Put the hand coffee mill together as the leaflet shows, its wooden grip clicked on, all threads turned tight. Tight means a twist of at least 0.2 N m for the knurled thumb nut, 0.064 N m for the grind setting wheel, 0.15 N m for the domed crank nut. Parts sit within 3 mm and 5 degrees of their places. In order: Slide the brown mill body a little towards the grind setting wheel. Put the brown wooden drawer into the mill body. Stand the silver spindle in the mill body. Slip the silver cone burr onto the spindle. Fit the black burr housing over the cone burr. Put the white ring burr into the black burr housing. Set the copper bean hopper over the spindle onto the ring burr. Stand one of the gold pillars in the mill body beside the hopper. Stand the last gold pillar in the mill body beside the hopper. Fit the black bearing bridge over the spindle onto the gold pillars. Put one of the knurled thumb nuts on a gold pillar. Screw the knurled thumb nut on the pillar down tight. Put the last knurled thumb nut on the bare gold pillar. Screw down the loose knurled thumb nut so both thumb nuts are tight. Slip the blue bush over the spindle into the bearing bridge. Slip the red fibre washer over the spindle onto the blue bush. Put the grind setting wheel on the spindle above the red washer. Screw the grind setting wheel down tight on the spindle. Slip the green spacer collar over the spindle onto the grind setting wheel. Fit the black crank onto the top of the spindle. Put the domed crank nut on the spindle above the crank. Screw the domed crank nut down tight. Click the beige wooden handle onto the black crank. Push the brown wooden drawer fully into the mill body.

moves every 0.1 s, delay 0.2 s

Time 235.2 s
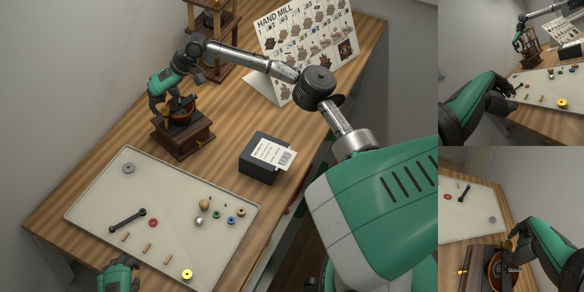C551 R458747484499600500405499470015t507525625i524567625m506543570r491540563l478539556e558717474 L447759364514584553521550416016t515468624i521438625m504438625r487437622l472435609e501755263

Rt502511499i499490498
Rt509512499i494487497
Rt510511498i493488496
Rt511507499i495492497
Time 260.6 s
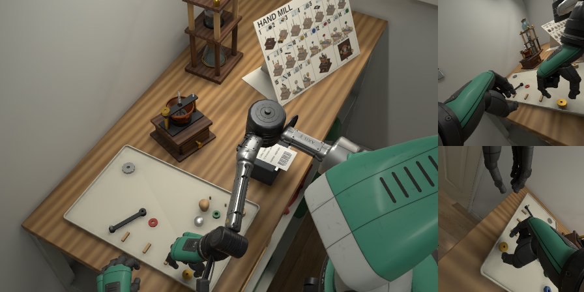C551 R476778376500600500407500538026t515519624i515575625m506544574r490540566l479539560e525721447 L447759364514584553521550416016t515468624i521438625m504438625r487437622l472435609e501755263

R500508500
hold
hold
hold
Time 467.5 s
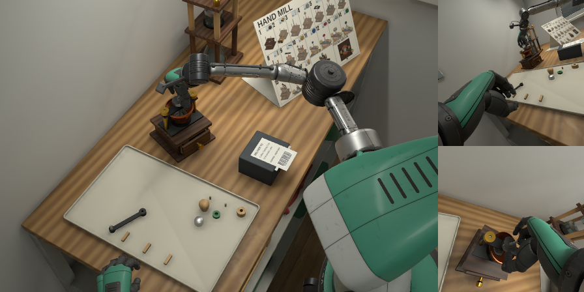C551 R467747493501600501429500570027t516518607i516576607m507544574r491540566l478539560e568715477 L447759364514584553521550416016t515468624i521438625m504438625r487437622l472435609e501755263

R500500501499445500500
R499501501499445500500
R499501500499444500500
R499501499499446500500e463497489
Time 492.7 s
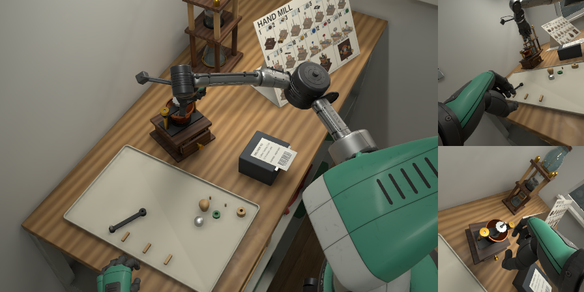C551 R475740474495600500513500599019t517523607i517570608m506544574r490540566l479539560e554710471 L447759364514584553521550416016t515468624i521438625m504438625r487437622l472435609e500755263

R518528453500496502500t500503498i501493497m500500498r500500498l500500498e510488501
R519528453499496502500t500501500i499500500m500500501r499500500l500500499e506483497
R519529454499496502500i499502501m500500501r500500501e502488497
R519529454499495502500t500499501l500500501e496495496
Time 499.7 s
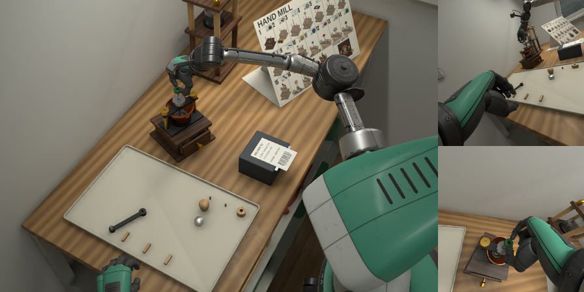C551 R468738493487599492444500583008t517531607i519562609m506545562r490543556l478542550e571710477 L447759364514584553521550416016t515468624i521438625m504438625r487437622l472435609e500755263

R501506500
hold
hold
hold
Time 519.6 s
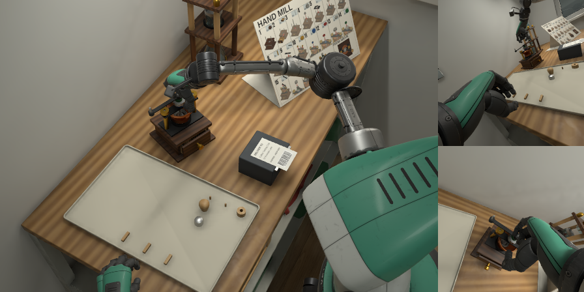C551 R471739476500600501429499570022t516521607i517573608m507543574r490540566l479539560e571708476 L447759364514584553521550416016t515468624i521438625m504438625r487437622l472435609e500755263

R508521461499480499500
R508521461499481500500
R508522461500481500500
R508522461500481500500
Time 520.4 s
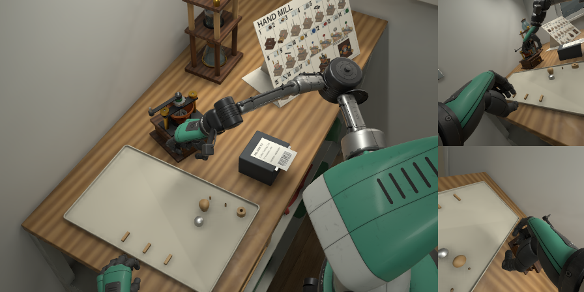C551 R477758441501600501402500520022t516521607i517573608m507543574r490540566l479539560e575714478 L447759364514584553521550416016t515468624i521438625m504438625r487437622l472435609e500755263

R508521460500481500500
R508521462500481500500
R508521464500481500500
R506520471500485500500
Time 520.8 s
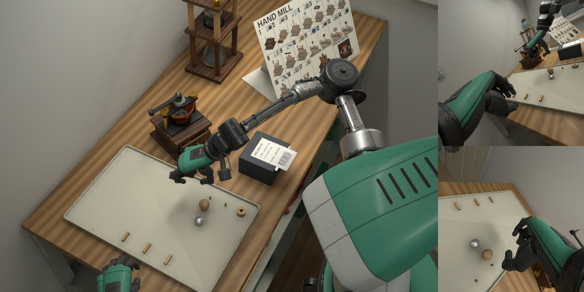C551 R480766426500600501400500496022t516521607i517573608m507543574r490540566l479539560e572715478 L447759364514584553521550416016t515468624i521438625m504438625r487437622l472435609e500755263

R504518479500490500500
R502515487499494500500
R502512494
R501506498
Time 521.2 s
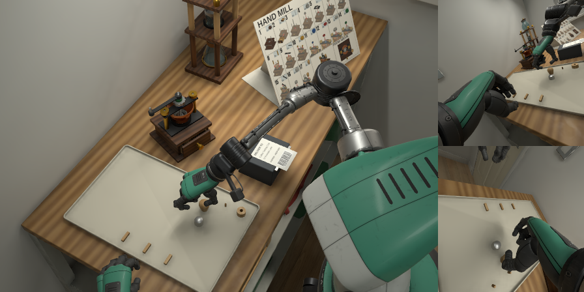C551 R482774415500600501403500477022t516521607i517573608m507543574r490540566l479539560e568716477 L447759364514584553521550416016t515468624i521438625m504438625r487437622l472435609e500755263

R501502500
R500500500
hold
hold
R500505500e498498500
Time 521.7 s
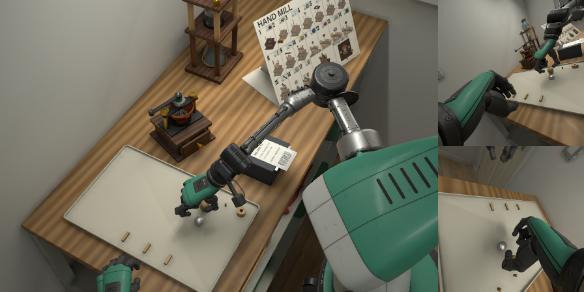C551 R482776415500600501403500476022t516521607i517573608m507543574r490540566l479539560e568717477 L447759364514584553521550416016t515468624i521438625m504438625r487437622l472435609e500755263

R500512499e497499499
R500518498
R501523499
R500520500
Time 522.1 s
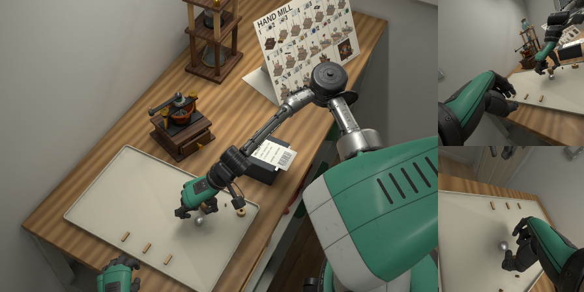C551 R482780414500600501403500476022t516521607i517573608m507543574r490540566l479539560e567717477 L447759364514584553521550416016t515468624i521438625m504438625r487437622l472435609e500755263

R500512500
R500504500
hold
hold
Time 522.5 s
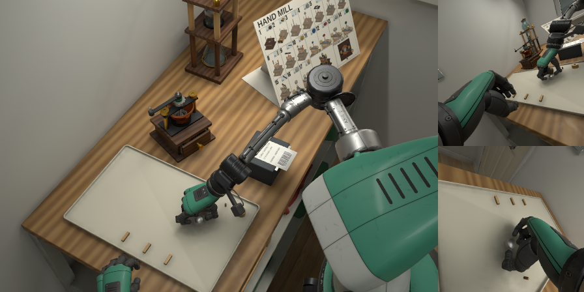C551 R482786414500600500403500476022t516521607i517573608m507543574r490540566l479539560e566719477 L447759364514584553521550416016t515468624i521438625m504438625r487437622l472435609e500755263

Rt500503500i500497500
Rt501505500i501495500
Ri501495500
Ri501495500
Rt500502500i500495500
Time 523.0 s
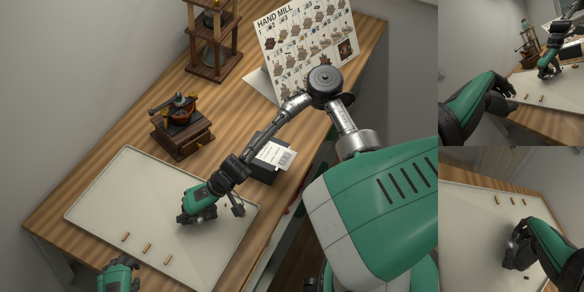C551 R482786414500600500403500476016t517525607i517568608m507543574r490540566l479539560e566719477 L447759364514584553521550416016t515468624i521438625m504438625r487437622l472435609e500755263

Ri500495500
Rt500502500i500495500
Rt500499499i500499499
Rt500502498i500498498m500500498r500500498l500500499
Rt501505498i501496497m500500497r500500497l501500497
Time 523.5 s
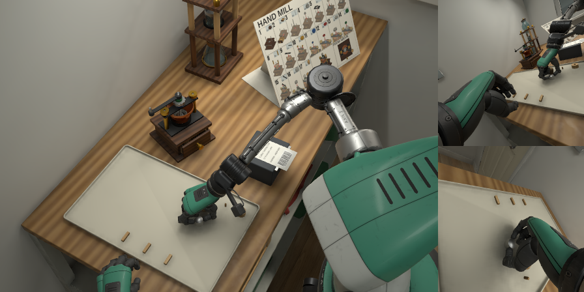C551 R482786414500600500403500476012t517526607i518563608m507543574r490540566l479539560e566719477 L447759364514584553521550416016t515468624i521438625m504438625r487437622l472435609e500755263

Rt501504499i501497499m500500497
Rt501505499i501494499m500500497r500500497l501501497
Rt500505498i501493498m500500497r500500497
Ri501492497m500500497r500500497l500500498
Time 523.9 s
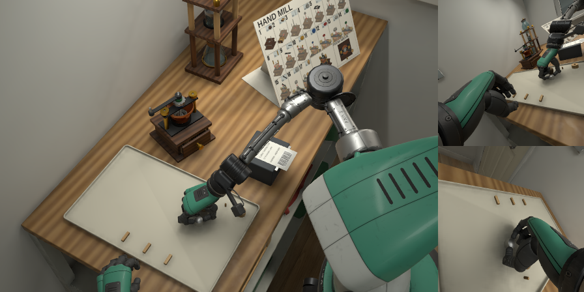C551 R482786414500600500403500476011t518528606i518564608m507543571r490540563l479539556e566719477 L447759364514584553521550416016t515468624i521438625m504438625r487437622l472435609e500755263

Rm500500497r500500497l500500498
R500499500
R501489500m500500497r500501497l500501498
R500477502i501493498m500500497l500501498
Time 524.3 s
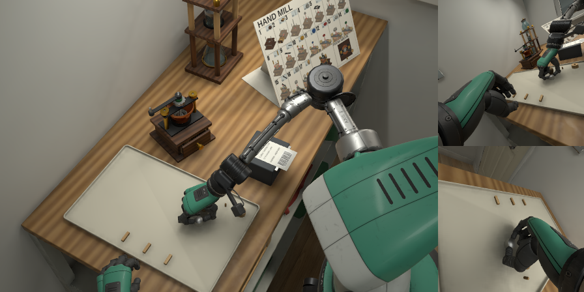C551 R482786414500600500403500476011t518528607i518564608m507543567r490540559l479540554e566719477 L447759364514584553521550416016t515468624i521438625m504438625r487437622l472435609e500755263

R498462509t499504498i501494498
R496455519t499503498m500501498r499501499l500501499
R494458533500499499500t499504498i501494497e519494503
R492466544500498499500i501493496m500501499r500501499l500501499e519498503
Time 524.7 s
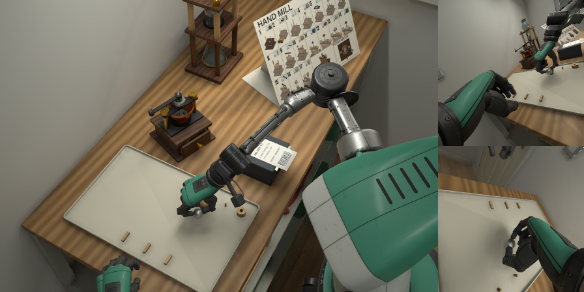C551 R481770419500600501403500476011t517528607i518564609m507544564r490541557l478541552e570717478 L447759364514584553521550416016t515468624i521438625m504438625r487437622l472435609e500755263

R490471549i501494497m500501499r500501499e517500503
R490474550500498500500t500503498m500501500e512502502
R489472549501498500500r500501500
R490472549501498500500t500504498i501493497
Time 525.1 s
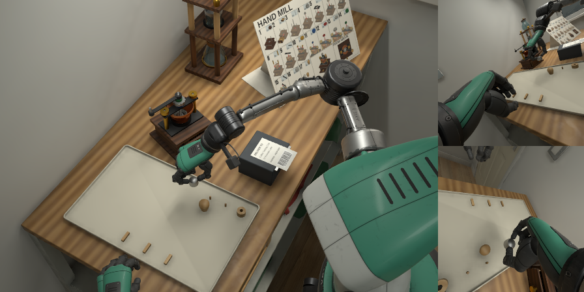C551 R477759439500600500404500473011t517528607i518564608m507545563r490542556l478542551e577716479 L447759364514584553521550416016t515468624i521438625m504438625r487437622l472435609e500755263

R491472549501498500500t500505497
R490472549500498500500t501505497
R490472549500498500500
R490473549i502492496m500500499r499501499e488490496
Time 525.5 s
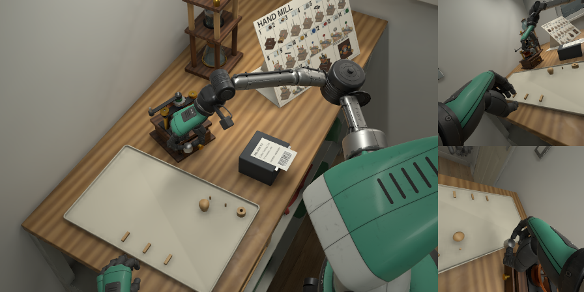C551 R473747460500600500404500471011t517528607i518564609m507545563r490543556l478542551e577716479 L447759364514584553521550416016t515468624i521438625m504438625r487437622l472435609e501755263

R490473549501498499500t500505497e484487494
R490472549e478488493
R490473548501498500500e475488491
R491479545e475487489
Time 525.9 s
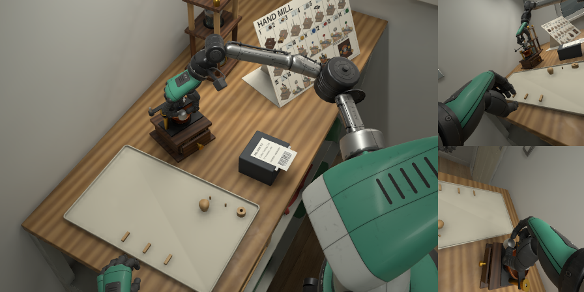C551 R470738478501600500405501468011t517528607i518564608m507545562r489543556l478542551e570712477 L447759364514584553521550416016t515468624i521438625m504438625r487437622l472435609e500755263

R493492534500499500500e480495491
R496505521e489500496
R499510510e497505500
R500507504e500504501
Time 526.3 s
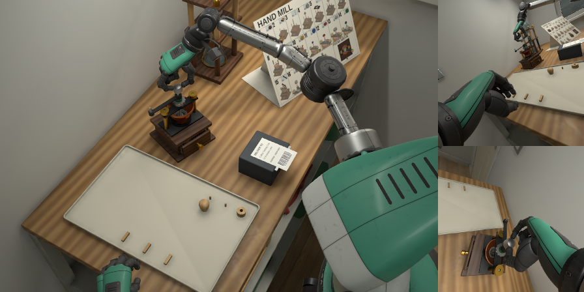C551 R467735492501600500406501466011t517528607i518564608m507545562r489543556l478542551e562709474 L447759364514584553521550416016t515468624i521438625m504438625r487437622l472435609e500755263

Re502501500
R500501499
hold
hold
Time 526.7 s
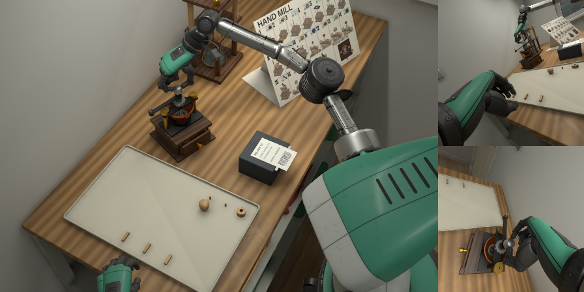C551 R467736493501600500406501467011t517528607i518564608m507545562r489543556l478542551e562710474 L447759364514584553521550416016t515468624i521438625m504438625r487437622l472435609e500756263

R501500500500500501500
R501501501500500503500
R501503502499500505500
R501504501
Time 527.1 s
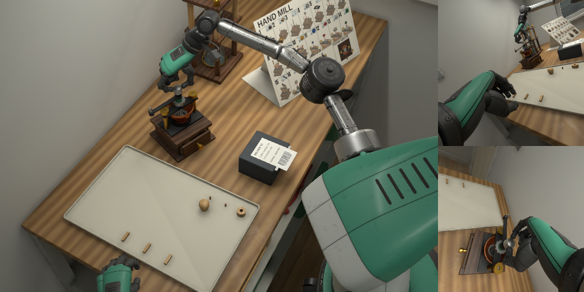C551 R467736493498600500406499467011t517528607i518564608m507545562r489543556l478542551e563710474 L447759364514584553521550416016t515468624i521438625m504438625r487437622l472435609e500756263

R501504500
R500504499
R500504500
hold
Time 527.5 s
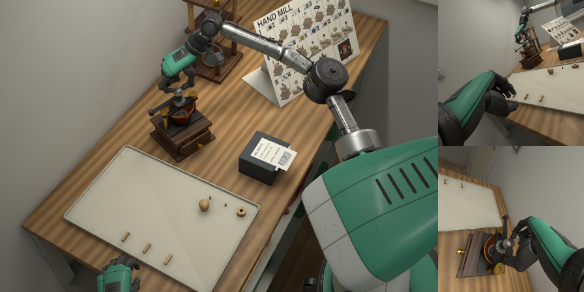C551 R467738493496600500406496467011t517528607i518564608m507545562r489543556l478542551e565712475 L447759364514584553521550416016t515468624i521438625m504438625r487437622l472435609e500756263

R500499500
hold
hold
hold
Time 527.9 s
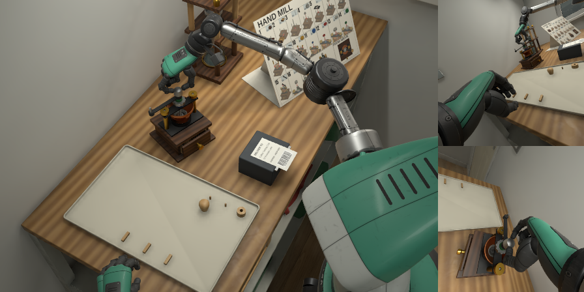C551 R467738493496600500406496467011t517528607i518564608m507545562r489543556l478542551e565712475 L447759364514584553521550416016t515468624i521438625m504438625r487437622l472435609e500756263

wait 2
R501502500500513498500t501506497
R501503500500527496500t501507497i501491496
R501503501500541497500
R501503501500550499500
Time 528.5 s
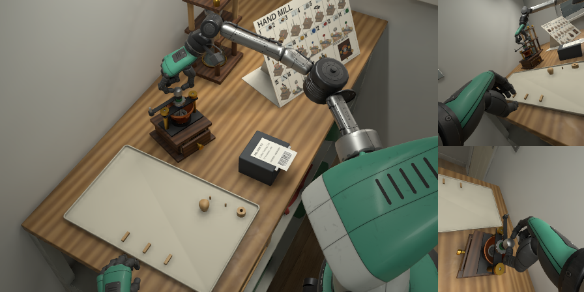C551 R467738493499600500401499484011t517528607i518564608m507545562r489543556l478542551e568711476 L447759364514584553521550416016t515468624i521438625m504438625r487437622l472435609e500756263

R501503501500555501500e510492500
R501502500500555501500
R501502500500555500500
R500502499500556500500e475481486
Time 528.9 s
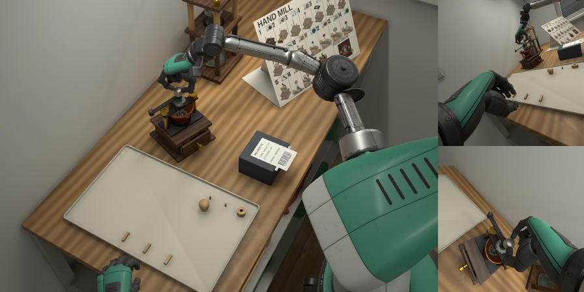C551 R468738493500600500411500545011t517528607i518564608m507545562r489543556l478542551e571708476 L447759364514584553521550416016t515468624i521438625m504438625r487437622l472435609e500756263

R500502499500556500500
R500502499500556500500
R500502499500555500500e456485472
R500502499500554500500
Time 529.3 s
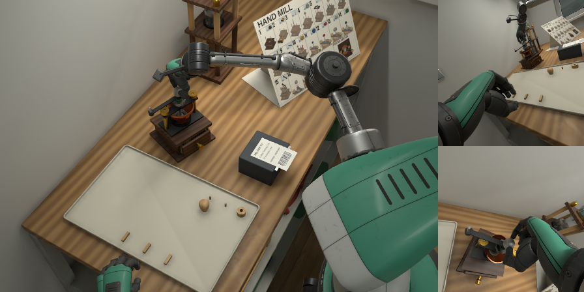C551 R468739493499600499477501597011t517528607i518564608m507545562r489543556l478542551e559702470 L447759364514584553521550416016t515468624i521438625m504438625r487437622l472435609e500756263

R500502498500547499500
R500503498500537499500t501505497i501493497
R500503499500521499500t500502499i500498499
R500503500500509500500t500499500i500501500
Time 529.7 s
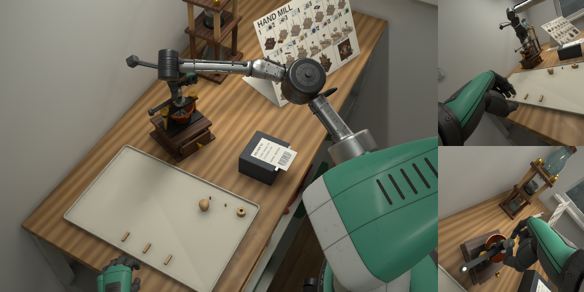C551 R468738492500600500541500591011t517528607i518564608m507545562r489543556l478542551e542700458 L447759364514584553521550416016t515468624i521438625m504438625r487437622l472435609e500756263

R500502500500502500500t500498500i500501500
Rt500497500i500502500
Rt500497500i500503500
Rt499495500i499506500m500499502r500499501l500499501
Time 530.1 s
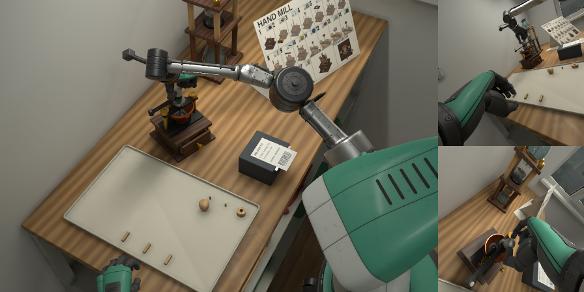C551 R468739493500600500548500588014t517527607i518565608m507545562r489543556l478542551e539701457 L447759364514584553521550416016t515468624i521438625m504438625r487437622l472435609e500756263

Rt500497500m500499506r500499502l500500503
Rt500499500i499503500r500498506l500499504
Rm500500506r500499504l501498506
R500500500500498500500m500500506r501497504
